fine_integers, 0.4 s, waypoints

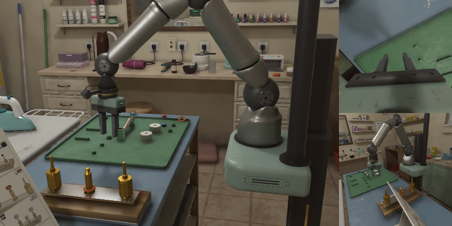R 524 150 105, 2 6 -100, 94 -34 0, 41. Base. Camera 48 1176 538, 24 -92 -32, -97 -24 -3
52435,15045,10472,-25354,-17831,-842,4119,0,0,0

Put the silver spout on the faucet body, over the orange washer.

55607,-525,7973,-21523,-21773,-1030,4119,2,6,0
